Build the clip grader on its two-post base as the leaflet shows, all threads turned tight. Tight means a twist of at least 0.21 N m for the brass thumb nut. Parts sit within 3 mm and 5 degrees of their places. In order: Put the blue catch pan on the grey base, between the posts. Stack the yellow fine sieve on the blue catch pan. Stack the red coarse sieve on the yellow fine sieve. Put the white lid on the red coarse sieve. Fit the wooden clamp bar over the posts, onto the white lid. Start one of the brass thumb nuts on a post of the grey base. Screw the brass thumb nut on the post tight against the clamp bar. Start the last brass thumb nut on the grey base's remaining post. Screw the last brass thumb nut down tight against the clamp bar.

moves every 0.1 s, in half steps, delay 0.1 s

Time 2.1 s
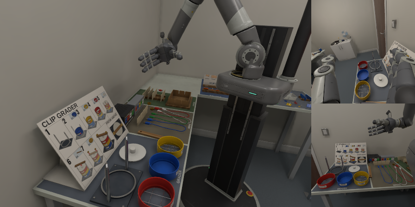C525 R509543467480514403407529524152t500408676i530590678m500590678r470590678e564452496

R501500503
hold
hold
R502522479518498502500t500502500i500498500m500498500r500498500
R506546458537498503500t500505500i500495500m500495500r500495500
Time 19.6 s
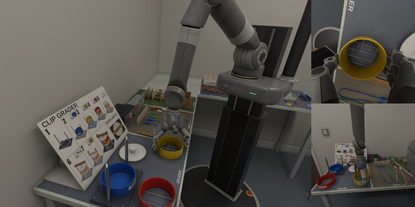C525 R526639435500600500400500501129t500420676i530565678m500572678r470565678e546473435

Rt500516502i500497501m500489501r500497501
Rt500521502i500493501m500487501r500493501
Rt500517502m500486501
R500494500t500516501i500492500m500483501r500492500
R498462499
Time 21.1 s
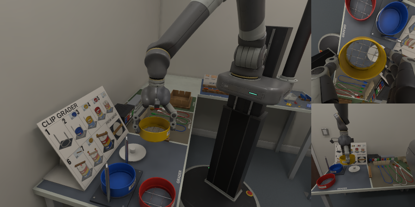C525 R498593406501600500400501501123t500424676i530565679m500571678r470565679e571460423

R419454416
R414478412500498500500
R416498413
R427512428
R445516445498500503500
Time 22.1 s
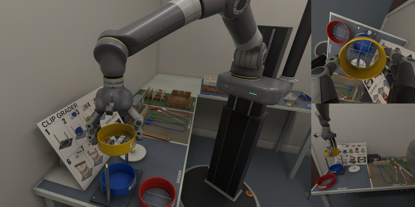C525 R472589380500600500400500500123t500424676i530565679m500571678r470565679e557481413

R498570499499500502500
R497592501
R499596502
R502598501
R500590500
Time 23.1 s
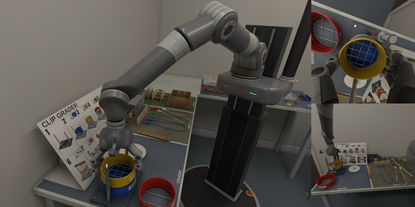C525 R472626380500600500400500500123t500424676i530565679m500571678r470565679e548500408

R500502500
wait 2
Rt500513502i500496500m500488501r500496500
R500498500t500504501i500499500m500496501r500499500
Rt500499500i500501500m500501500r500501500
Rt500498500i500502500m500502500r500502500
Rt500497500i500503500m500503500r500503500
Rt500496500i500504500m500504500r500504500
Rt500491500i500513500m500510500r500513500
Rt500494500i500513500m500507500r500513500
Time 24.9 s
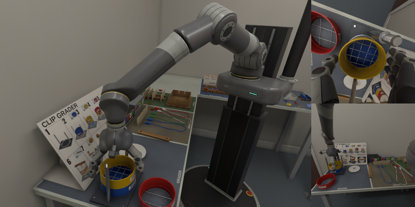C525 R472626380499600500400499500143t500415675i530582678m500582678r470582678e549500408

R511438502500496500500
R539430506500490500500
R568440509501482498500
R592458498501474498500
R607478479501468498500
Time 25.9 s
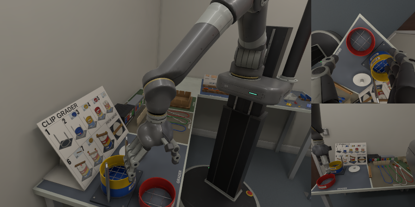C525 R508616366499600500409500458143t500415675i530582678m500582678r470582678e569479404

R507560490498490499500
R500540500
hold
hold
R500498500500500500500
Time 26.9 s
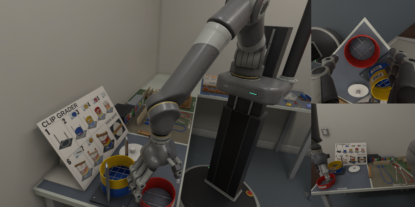C525 R509630365500600500411500454143t500415675i530582678m500582678r470582678e565489400

R500550500
R500524500
hold
hold
hold
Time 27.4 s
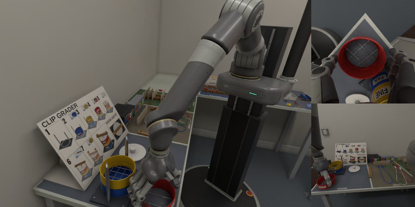C525 R509639365500600500411500454143t500415675i530582678m500582678r470582678e563494399

Rt500509500i500492500m500491500r500492500
Rt500513500i500488500m500487500r500488500
Ri500489500m500488500r500489500
Rt500500501i500489500m500488500r500489500
Rt500495500i500495500m500498500r500495500
Rt500502502i500500501m500497501r500500501
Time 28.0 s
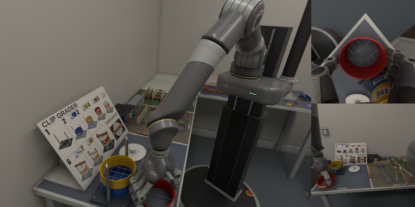C525 R509639365500600500411500454125t500422676i530568678m500571677r470568678e563494399

Rt500512503i500499501m500497501r500499501
Rt500516503i500496501m500492502r500496501
R500482500m500490501
R500448500t500515501i500491500m500484501r500492500
R496412502m500483501
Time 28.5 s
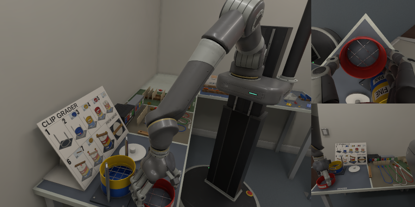C525 R509636365500600500411500454124t500425677i530567679m500572678r470567679e564490400

R492390504
R478388515i500493500m500485501r500494500
R457394525501498498500e510450533
R436408535
R419422540
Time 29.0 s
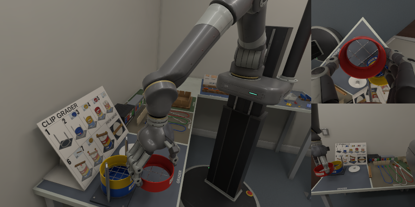C525 R502607369500600499412499453123t500424676i530565679m500570678r470565679e567475409

R406436541500498500500
R398446538
R405456531500498500500
R424466522
R452478511502498501500
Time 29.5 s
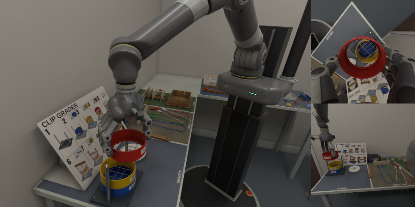C525 R477591379500600499412500452123t500424676i530565679m500570678r470565679e556478416

R481490504
R497498501500500500500
hold
hold
R500536500
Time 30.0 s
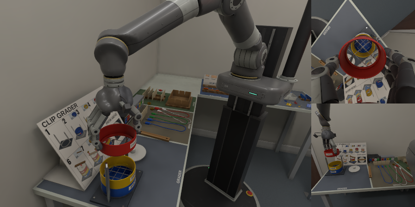C525 R472589380500600500413500451123t500424676i530565679m500570678r470565679e554479417

R498572499
R497594501
R497592501
R502572501
R503548499
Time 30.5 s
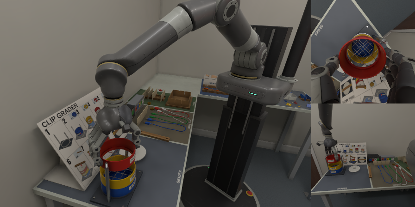C525 R472610380501600500413501451123t500424676i530565679m500570678r470565679e549491414

R502530501
R501522503
R500512500
hold
hold
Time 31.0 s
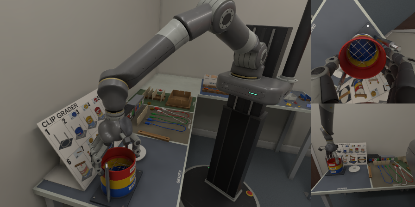C525 R472616380500600500413500451123t500424676i530565678m500570678r470565679e548493413

hold
Rt500514502i500498501m500488501r500499501
Rt500506503i500511500m500496503r500510500
Rt500492502i500532496m500508503r500537493
Rt500483499i500547486m500512502r500549484
Rt500483498i500541483m500516499r500542483
Rt500491499m500512498r500527484
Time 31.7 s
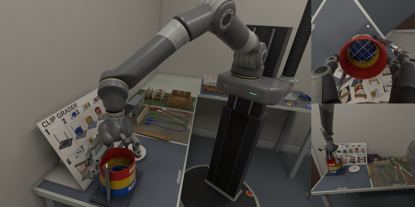C525 R472617380500600500413500451149t500411676i530609669m500583680r470611667e548493413

Rt500497500i500513490
Rt500499500i500509493r500507494
hold
R502482504498510506500t500508500i500504497m500492500
R504452508493530514500t500512500m500488500
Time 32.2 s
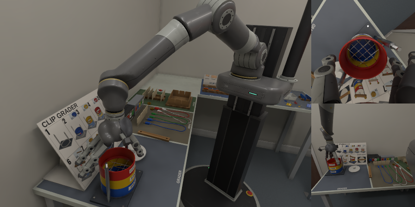C525 R472615380498600500411498454152t500409677i530624657m500588678r470625657e549491413

R508440517486542524500m500489499
R514454530482544531500t500509499m500490499e569416500
R516474541481544533500t500507499m500489500e565428502
R514490545479540532500t500507499m500488500e542440520
R514500545477536531500t500507499m500487500
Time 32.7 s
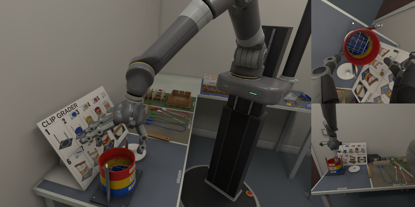C525 R475605388468594489405468496121t500424676i530625657m500569678r470625656e564470416

R513510547479534525500t500507500m500488500
R513522547480532516500t500508500m500488500
R510530543481532511500t500508500m500488500e446492579
R509530542479532510500t500509500m500488500e446502572
R513538547475534510500t500509500m500488500e444516566
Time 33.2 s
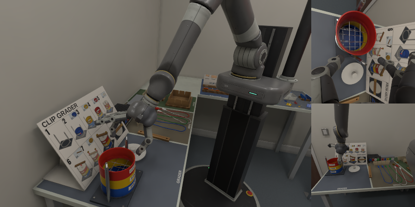C525 R478611401449585485417456534092t500435676i530625657m500550678r470625656e555465434

R517554554470540506500t500510500m500488500e432532570
R516566563465546503500t500510500m500488500e421548577
R515560565461546501500t500510500m500489500e422552593
R518550564458546499500t500510500m500495500e431554605
R518542564458544499500t500511500m500495500e441556612
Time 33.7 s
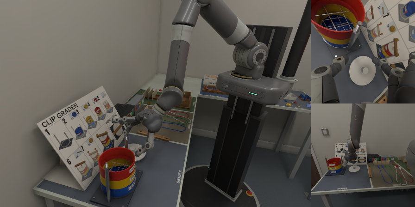C525 R482626418440578482443474577063t500448676i530625657m500535678r470625656e535477456

R516534563456542498500t500512500
R513526556457538496500t500512500m500498500
R509514537473524497500t500512500
R506506513489508498500t500502499i500499501m500494499r500498502
Rt500502500i500500501m500499500r500500501
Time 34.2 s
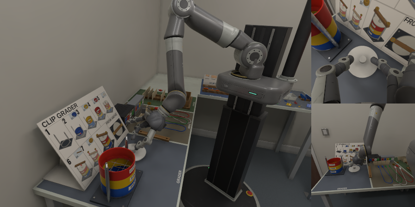C525 R485631429436573477466500594045t500463676i530625657m500531678r470625657e528488479

Rt500503499m500497499
R499500502t500509499i500496504m500491498r500496504
Rt500501500i500499500m500502500r500499500
R497510498t500501500i500501499r500501499
R489532498
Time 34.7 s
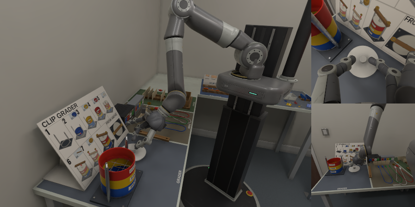C525 R485632429436573477466500594039t500466675i530623658m500529677r470623658e527489479

R485546497
R488542497501500503500
R497528498
R500512500
hold
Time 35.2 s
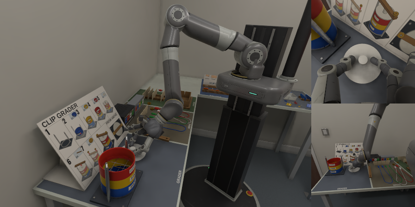C525 R482641428435573477466499594042t500466675i530625657m500531677r470625657e523499478

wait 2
Rt500506501m500495501
Rt500511501m500489501
Rt500511500m500489500
Rt500505500m500496500
Rt500506498i500498502m500491497r500498502
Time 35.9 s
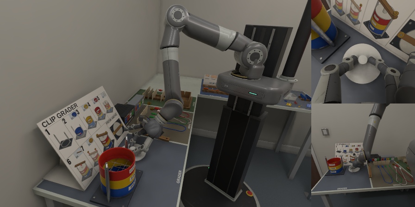C525 R482641428435573477466499594025t500474676i530625657m500523678r470625657e523498478

Rt500511496i500494505m500482493r500494505
Rt500517493i500493506m500473488r500493506
Ri500493506m500475489r500493506
R500488500t500517494i500492506r500492506
R500454500i500492506r500492506
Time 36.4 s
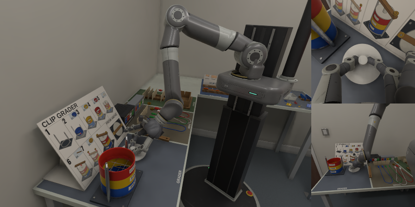C525 R482641428435573477466499594021t500476675i530618663m500521677r470618663e524497478

R500420500i500492506r500492506
R503396499i500492505r500492505
R501384498
R498382496
R497386486501496498500i500496502m500475489r500496502
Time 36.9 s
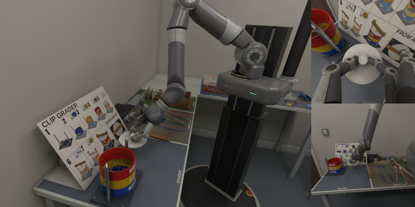C525 R482616428435573477466499594021t500476675i530605671m500521677r470605671e539470477

R494392462500490500500i500495503r500495503
R488404437500482500500
R482426414500476500500i500496502r500495502
R478450399500472500500
R478472392500468500500
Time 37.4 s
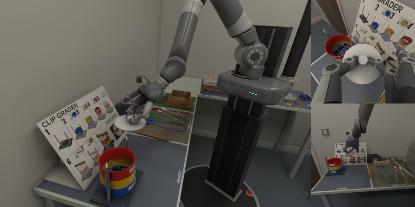C525 R479590412440573468452499588021t500476675i530600675m500521677r470599675e555455471

R477486389500466500500i500498501r500496501
R478494395498468499500
R482504411498472499500
R487524439499478502500
R493544464499484502500
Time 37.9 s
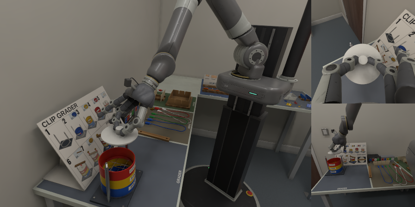C525 R474589384452573452429499571021t500476675i530598676m500521677r470594676e546463466

R495558485497488501500
R498554499498494499500
R499530504500498500500
R501508503
hold
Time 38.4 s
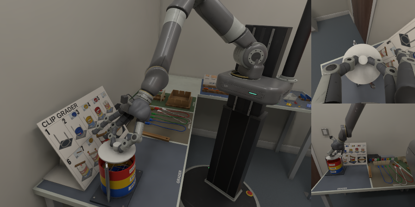C525 R473600381455573448424499565021t500476675i530597676m500521677r470594676e538472468

hold
R500520500
R500538500
R500536500
R500524500
